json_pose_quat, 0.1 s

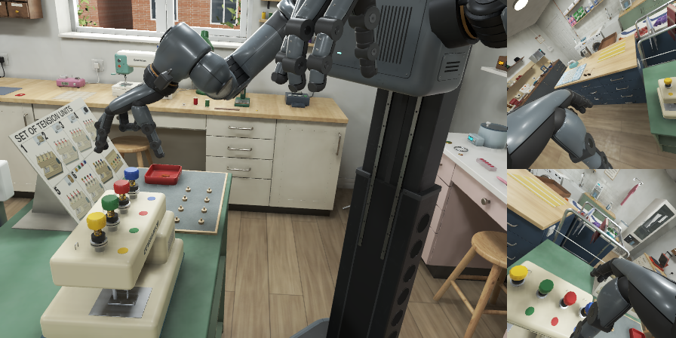R 596 -179 321, 1 0 -100, 68 -74 0, 96, tips 17 -13 122, 29 106 123, 6 107 125, -13 40 67. L 549 259 541, 0 0 -100, -100 0 0, 96, tips 17 13 122, 29 -106 123, 6 -107 125, -18 -107 121. Camera 858 515 597, -59 -70 -40, -78 62 6
{"right": {"position": [0.596, -0.179, 0.321], "rotation": [0.000, -0.932, -0.362, -0.003], "gripper": 0.096, "thumb": [0.017, -0.013, 0.122], "index": [0.029, 0.106, 0.123], "middle": [0.006, 0.107, 0.125], "ring": [-0.013, 0.040, 0.067]}, "left": {"position": [0.549, 0.259, 0.541], "rotation": [0.001, 0.707, -0.707, 0.000], "gripper": 0.096, "thumb": [0.017, 0.013, 0.122], "index": [0.029, -0.106, 0.123], "middle": [0.006, -0.107, 0.125], "ring": [-0.018, -0.107, 0.121]}}

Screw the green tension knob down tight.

{"right": {"position": [0.580, -0.193, 0.325], "rotation": [0.001, -0.903, -0.430, -0.003], "index": [0.030, 0.106, 0.124]}, "left": {"position": [0.549, 0.258, 0.542], "rotation": [0.000, 0.707, -0.708, 0.000]}}
